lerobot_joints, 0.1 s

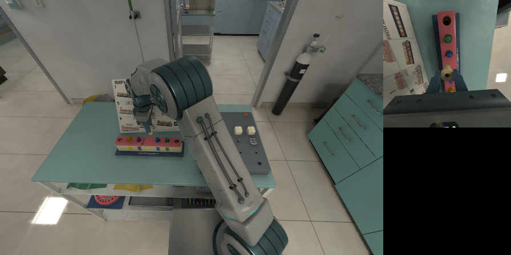R joints -40 37 -5 88 4 56 -54, 512 342 167, -1 0 -100, -100 4 1, 28. Torso joints 587. Base. Camera 2 149 736, 66 -1 -75, -2 -100 0
{"j1.pos": -40.4, "j2.pos": 37.1, "j3.pos": -5.1, "j4.pos": 87.6, "j5.pos": 4.3, "j6.pos": 56.1, "j7.pos": -53.9, "grip.pos": 26, "t1.pos": 587.1, "forward.pos": 0.0, "left.pos": 0.0, "turn_left.pos": 0.0}

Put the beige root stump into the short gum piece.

{"j1.pos": -44.1, "j2.pos": 42.3, "j3.pos": -4.2, "j4.pos": 78.0, "j5.pos": 4.0, "j6.pos": 60.1, "j7.pos": -48.9, "grip.pos": 0, "t1.pos": 587.1, "forward.pos": 0.0, "left.pos": 0.1, "turn_left.pos": 0.0}
